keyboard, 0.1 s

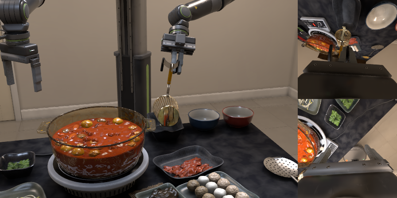R -371 318 995, 0 100 0, -84 0 54, 110. L 88 322 1141, -9 76 -65, 99 16 4, 8. Camera 546, 0 35 94, 100 1 0

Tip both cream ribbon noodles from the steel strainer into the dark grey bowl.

L> f4 w8 k3 x8
